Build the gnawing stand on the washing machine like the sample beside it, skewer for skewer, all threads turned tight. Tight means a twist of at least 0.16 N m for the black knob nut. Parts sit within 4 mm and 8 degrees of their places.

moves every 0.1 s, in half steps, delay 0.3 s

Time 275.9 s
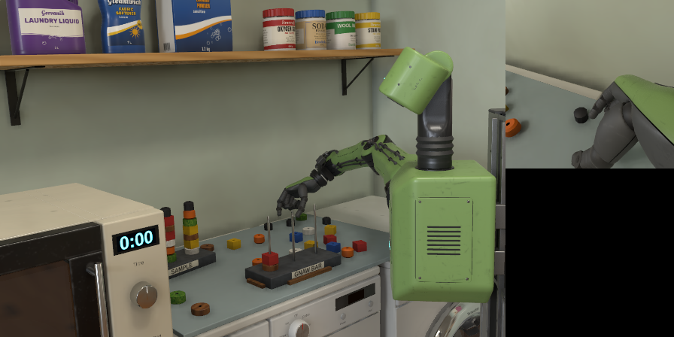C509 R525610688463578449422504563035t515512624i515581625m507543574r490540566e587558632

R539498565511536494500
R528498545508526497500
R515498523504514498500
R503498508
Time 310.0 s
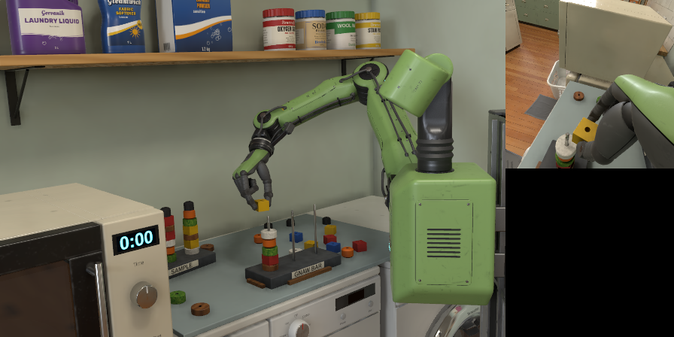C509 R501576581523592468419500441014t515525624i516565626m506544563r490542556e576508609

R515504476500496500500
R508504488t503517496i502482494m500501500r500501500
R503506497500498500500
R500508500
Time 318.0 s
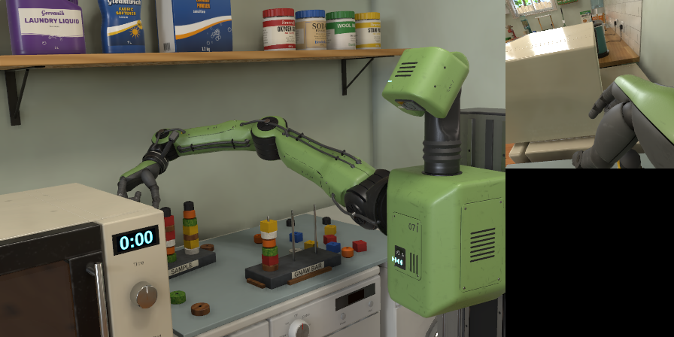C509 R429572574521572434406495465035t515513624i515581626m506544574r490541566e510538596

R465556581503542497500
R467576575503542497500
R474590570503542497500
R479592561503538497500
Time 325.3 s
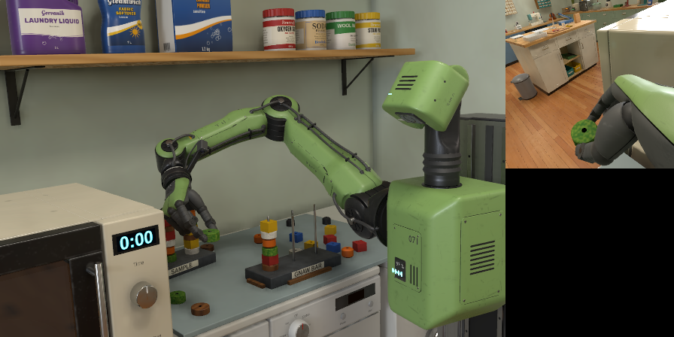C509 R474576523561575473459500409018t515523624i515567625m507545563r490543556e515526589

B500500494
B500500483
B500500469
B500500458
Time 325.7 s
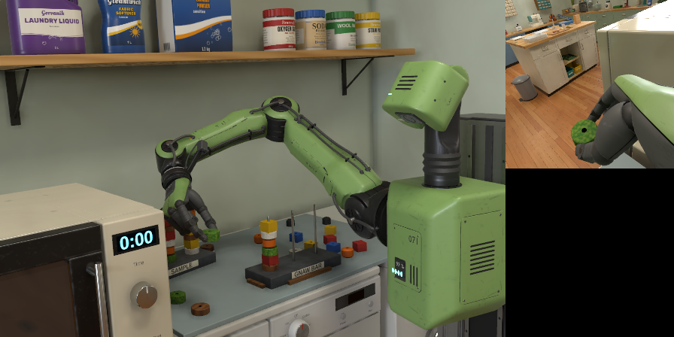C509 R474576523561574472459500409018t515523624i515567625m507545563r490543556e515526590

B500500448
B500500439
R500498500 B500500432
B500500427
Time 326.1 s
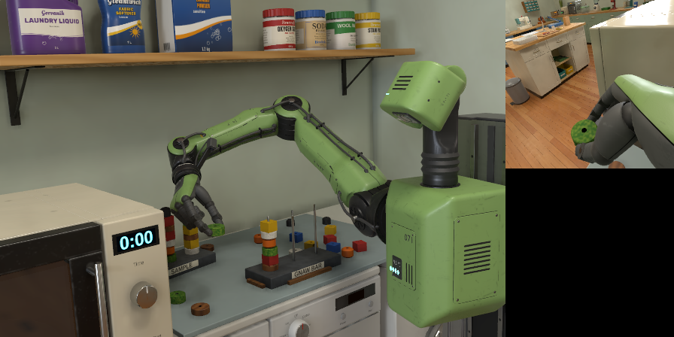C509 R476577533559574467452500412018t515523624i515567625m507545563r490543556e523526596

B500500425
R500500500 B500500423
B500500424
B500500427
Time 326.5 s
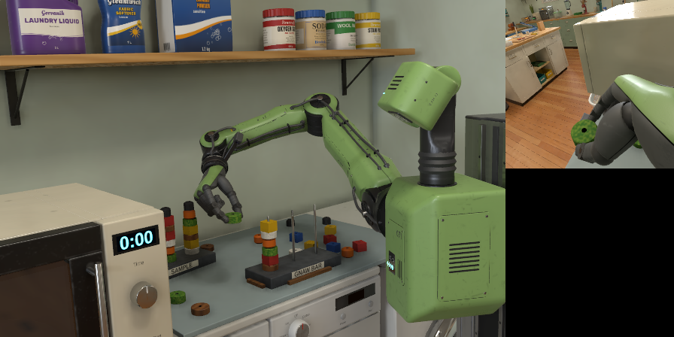C509 R486576559550574455433500426018t515523624i515567625m507545563r490543556e543526608

B500500433
B500500440
B500500449
B500500459
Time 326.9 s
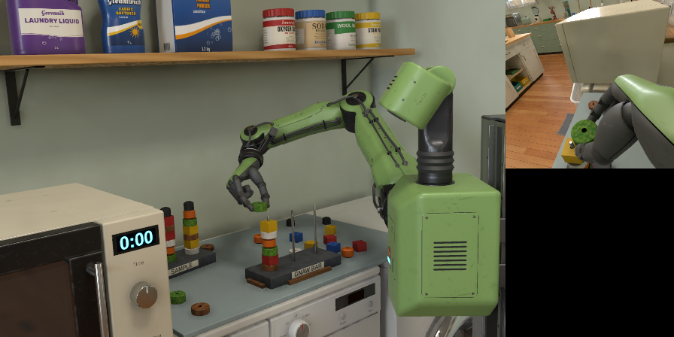C509 R501576582538574445418500443018t515523624i515567625m507545563r490543556e568526617

B500500470
R500500497 B500500482
hold
hold
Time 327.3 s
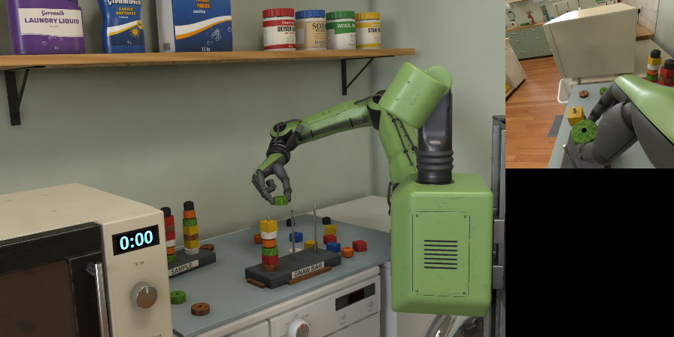C509 R513576594530574440411500454018t515523624i515567625m507545563r490543556e587526620

R498500499
hold
hold
R507502480500494500500
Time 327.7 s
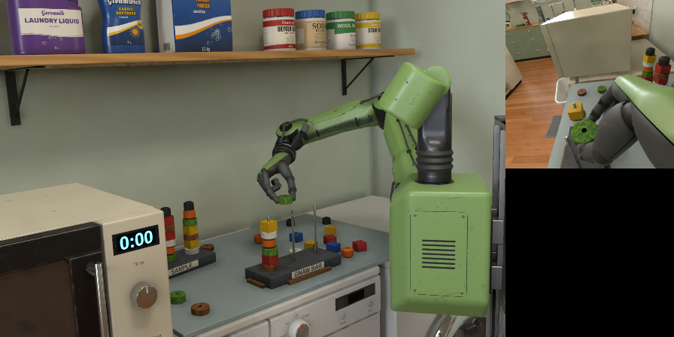C509 R516576596529574439410500457018t515523624i515567625m507545563r490543556e591526620

R515506461500488500500
R518506457500486500500
R515504468500490500500
R507504482
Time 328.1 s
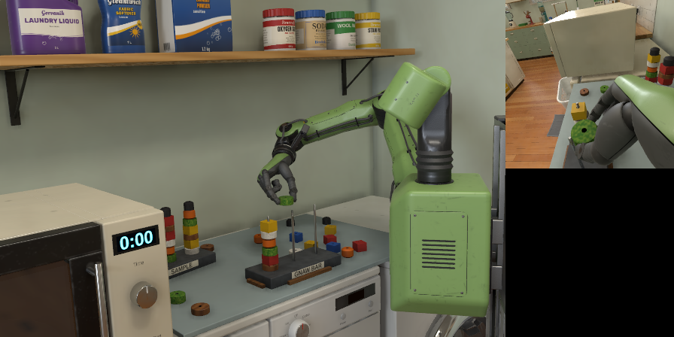C509 R517577593530574440411500454018t515523624i515567625m507545563r490543556e591526620

R502506494500498500500
R501508498
R500508500500498500500
R500508500
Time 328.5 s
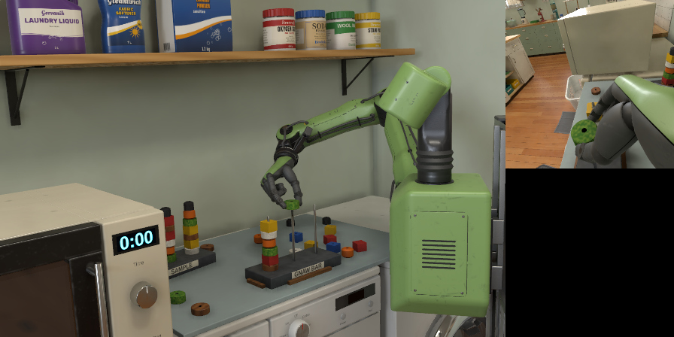C509 R519578588534574442414500449018t515523624i515567625m507545563r490543556e591525619

R500508500
hold
hold
hold
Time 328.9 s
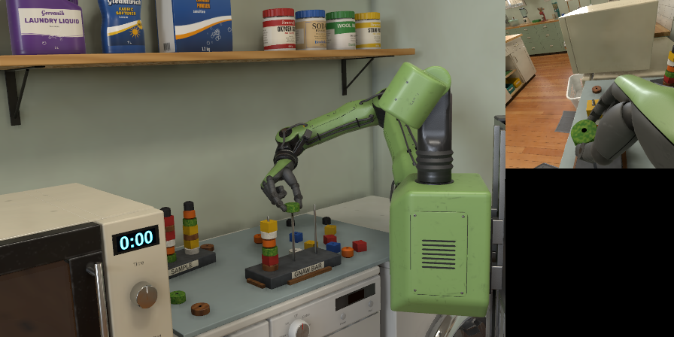C509 R520580588535574443415500448018t515523624i515567625m507545563r490543556e591525619

hold
hold
R500500500
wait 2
R500522500500496500500
R500544500500494500500
R500560500500494500500
R498568499501494498500
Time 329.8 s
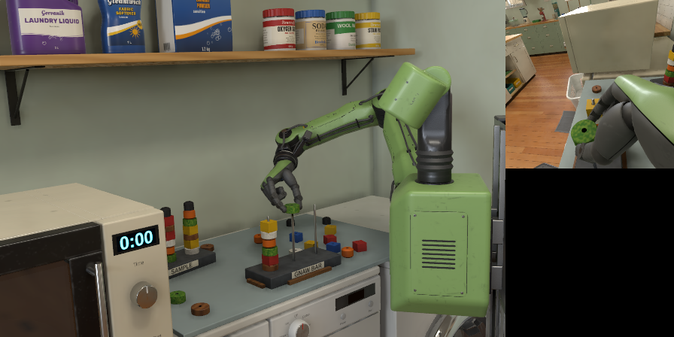C509 R520581588535574443415500448018t515523624i515567625m507545563r490543556e590525619

R498570499
R500568500
R500568500500502500500
R500564500500506500500
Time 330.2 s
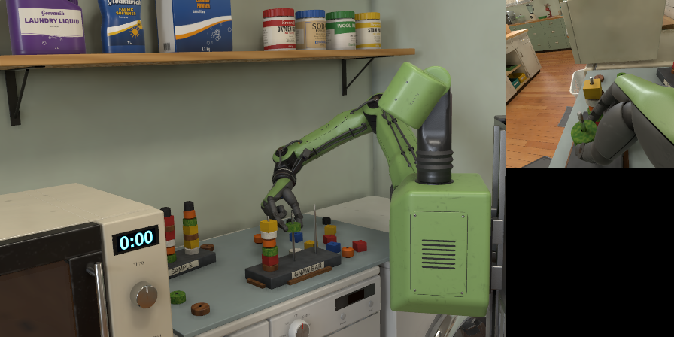C509 R520594588538574444417500444018t515523624i515567625m507545563r490543556e585529621

R500552500502506501500
R500536500502504501500
R500518500
hold
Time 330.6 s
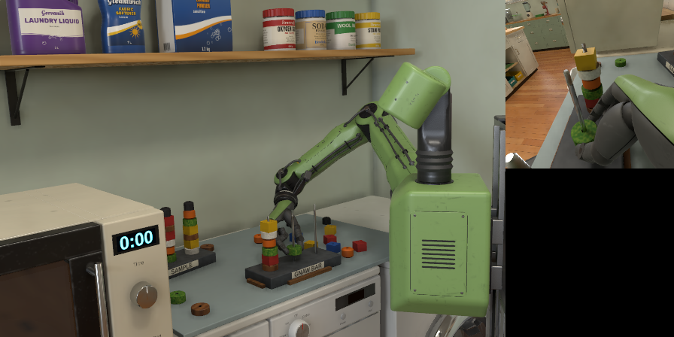C509 R520607588537574443416500445018t515523624i515567625m507545563r490543556e581534624

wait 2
Rt501509498i501491498
R500500500t501500500i500500501
Rt500498500i500501500
R501498498t500497500i500502500
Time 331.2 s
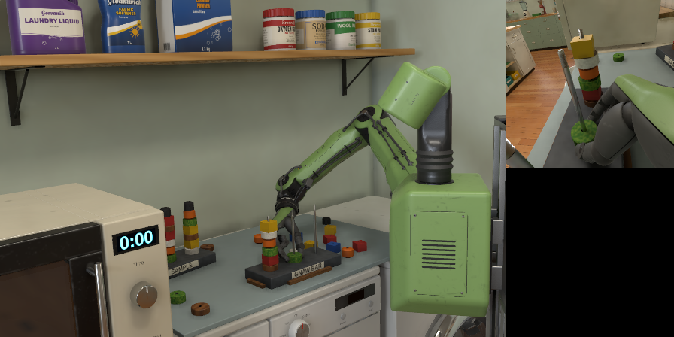C509 R520612588536574443415500447018t515523624i515567625m507545563r490543556e580537625

R500482497500498500500t500497500i500503499
R500464500500496500500t500493500i500509500m500499503r500499503
R498462506t500495500i500508500m500499506r500499505
R494472513500502500500t500497500r500499505
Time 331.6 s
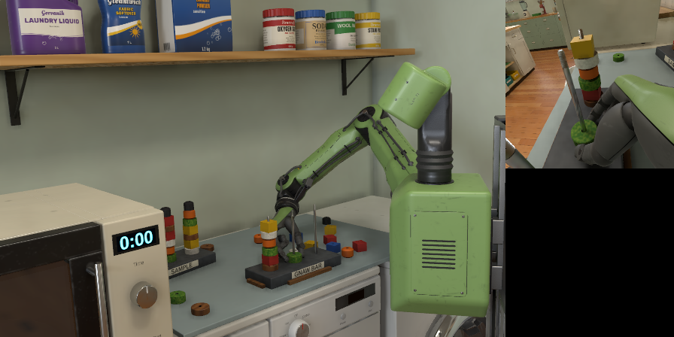C509 R520612588536574443415500447021t515521624i515569626m507545563r490543556e580536625

R487484531500510500500m500500506r500499506
R481494547498518499500m499500505r500499505
R474502564498526499500r500499504
R468508580501534498500m500500503
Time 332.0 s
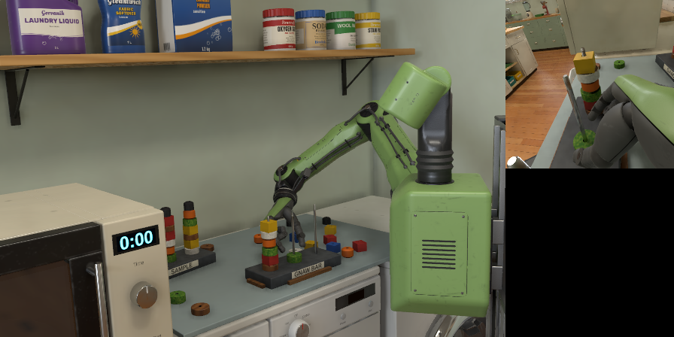C509 R519605589536574444416500446030t515515624i515577626m507544568r490541560e582534624

R466510595503540500500r500500501
R465510605504544501500m500500501r500500501
R468510607504546501500
R471510607506548500500
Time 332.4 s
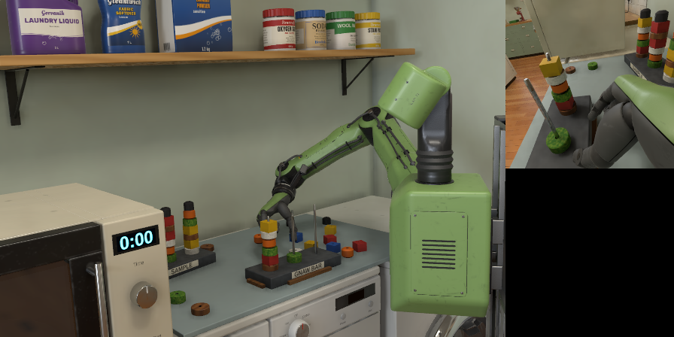C509 R513605602526574438407501463031t515515624i515578626m506544573r490540565e584538626

R473508608506550500500
R477508607508548499500
R480508597508544499500
R485506582507540501500
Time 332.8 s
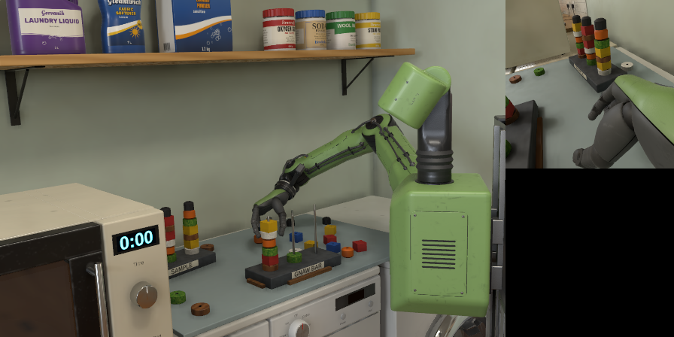C509 R506607626503576435400501496031t515515624i515578626m506544574r490540566e587544628

R489504565506532500500
R492504546506522500500
R495502525503512500500
hold
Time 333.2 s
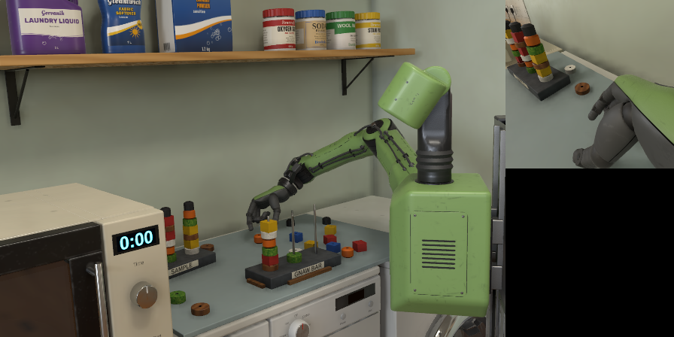C509 R501609647482578441404500530031t515515624i515578626m506544574r490540566e588547629

hold
hold
hold
R500520494500502500500t500504500i500495500
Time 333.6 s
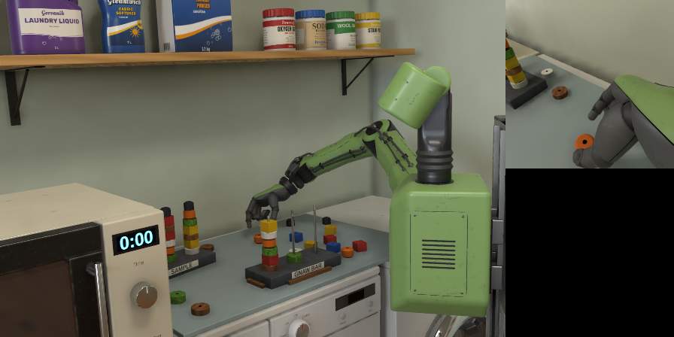C509 R500609653476580444408500540031t515515624i515578626m506544574r490540566e587547629

R499540492500506500500t500505500i500494500
R500544494500508500500t500505500i500494500
R500536497500508500500t500504500i500494500
R501520498500506500500t500504500i500494500
R500506500t500504500i500493500
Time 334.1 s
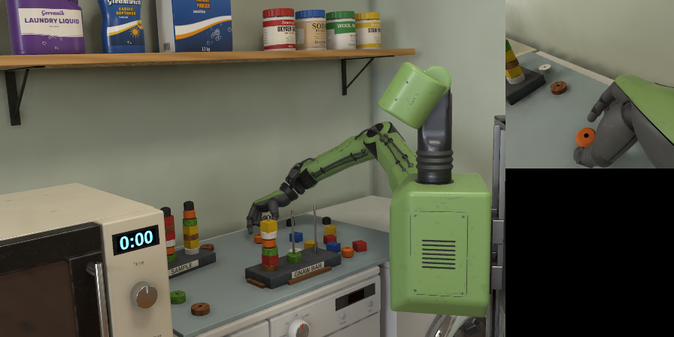C509 R500615652475580445409500542025t515519624i515574626m506544574r490540566e588549630

Rt500504500i500493500
Rt499504500i500493500
Rt500502500i500496499
Rt500509498i501490497m500500498r500500498
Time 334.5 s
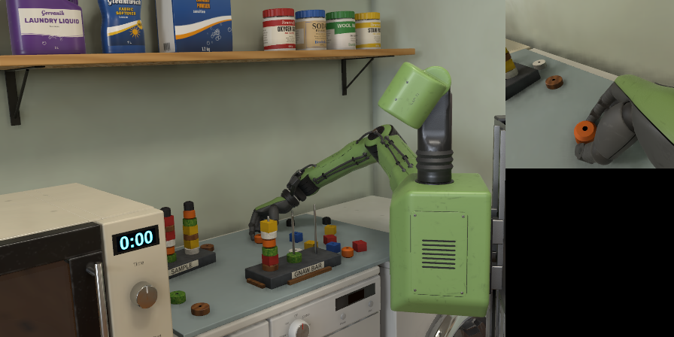C509 R500618652473580446411500546017t515523624i515567626m506544574r490540566e589551630

Rt501516496i502485495m500500497r500500497
Rt502519495i503483494m500500497
Rt502520495i503482494m500500497r500500497
Rt502519495m500500497r500500497
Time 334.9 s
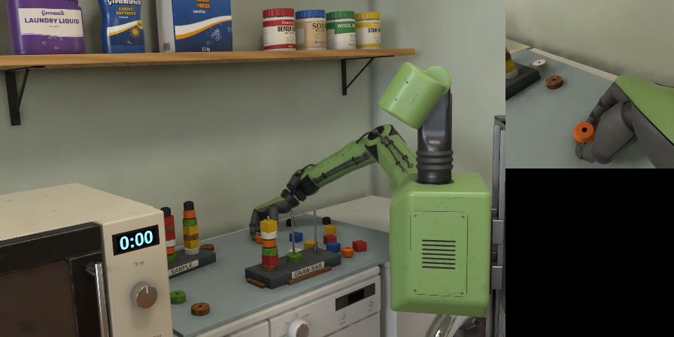C509 R500618652473580446411500546016t515523625i515564626m506544574r490540566e589551630

Rt501514497i502487496m500500497
R500496500t501509498i501492498m500500497r500500497
R498476499500494500500m500500497
R498454493500486500500m500500497r500501497
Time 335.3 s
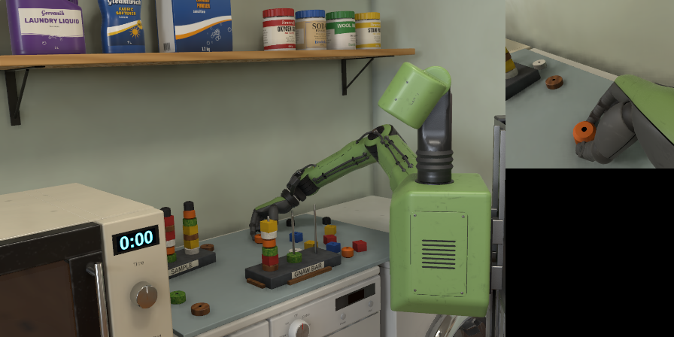C509 R500618652473580446411500545014t515525624i515563625m506544570r490540561e589551630

R499444473499476502500m500500497
R503442450496468502500
R506442429496460502500m500501498r500501499
R510444411496454502500t501510498i502490497
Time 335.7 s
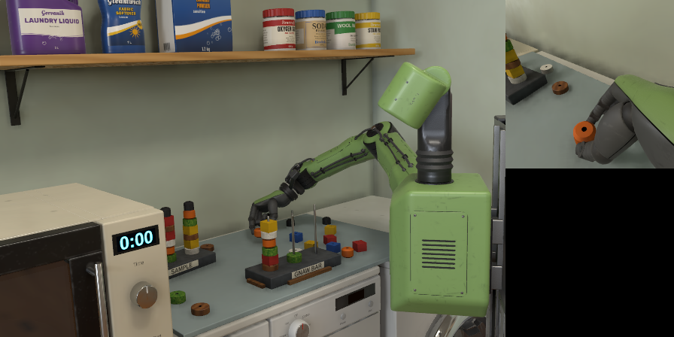C509 R500612651476580444408500539015t515525624i515564626m506544566r490541558e588549630

R514444404496452502500t501512498i502488497r500501499
R517444404497454500500t501514497i502487496m500500499
R521444402497456500500t501516496i502485495r499501499
R525446403499458502500t501517496i502483495
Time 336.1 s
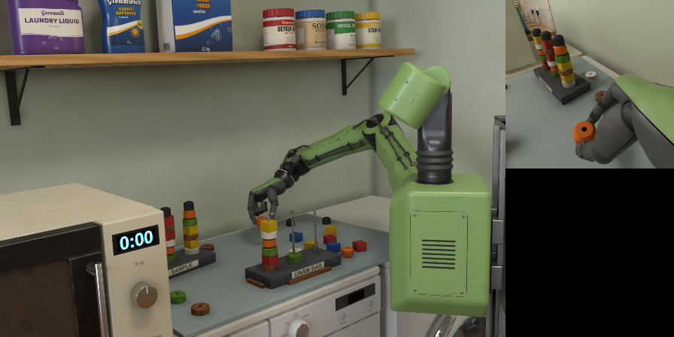C509 R502600635494578437400499509015t515525624i515564626m506545564r490542557e587542628

R530446404500458500500t502519495i503482494
R533446407503460500500
R532452417503466500500
R532460430504472501500
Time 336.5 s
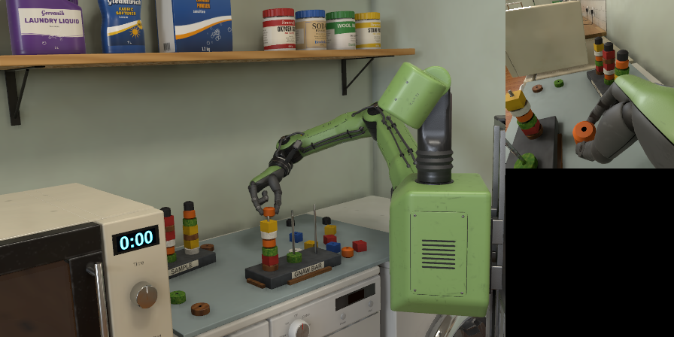C509 R507588614514577438403499476014t515525625i515564626m506545563r489543556e586534624

R527470447502480501500
R521478463502486501500
R511488481t501516496i502485495
R504496495500498500500t501510497i501490497
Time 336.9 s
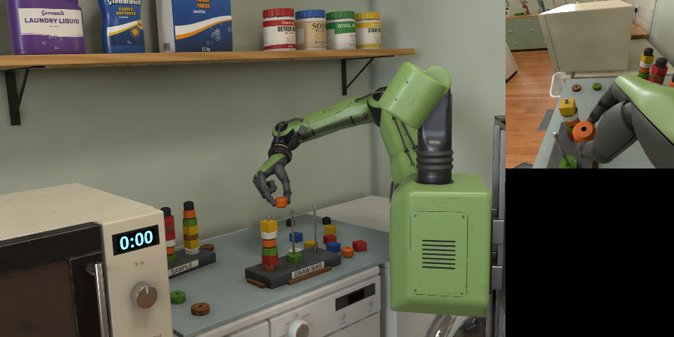C509 R514578597528580447412500453014t515525625i515564626m506545563r489543556e588524619

Rt501509498i501491498
R500502500
R501502496
R507504485500494500500m500500501r500500501
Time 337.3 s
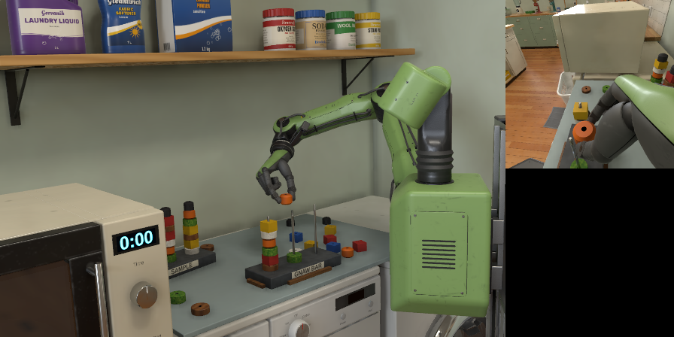C509 R516576594530580448414500449015t515525624i515564626m506545563r489543556e589522617

R512506474500490500500
R513506472500490500500
R512504476500492500500
R506504487
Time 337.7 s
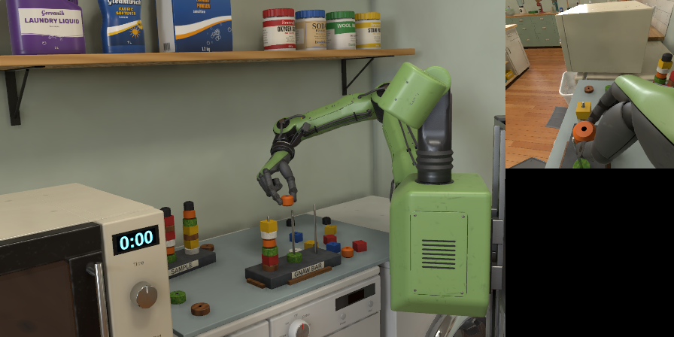C509 R517577592532580449415500447015t515525624i515564626m506545563r489543556e589522617

R501506496
R500508500500498500500
R500508500
R500508500
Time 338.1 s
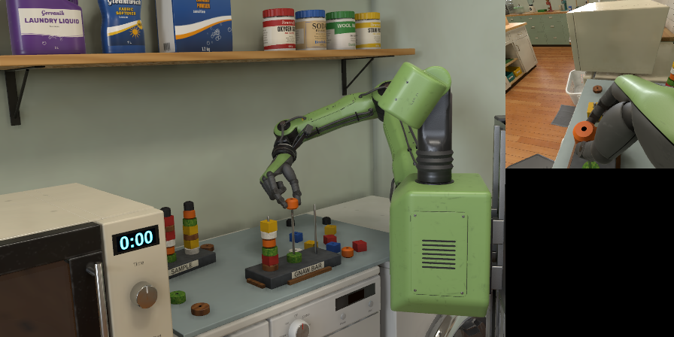C509 R519578588534580451418500443015t515525624i515564626m506545564r489543557e590521616

R500508500500498500500
R500506500
hold
hold
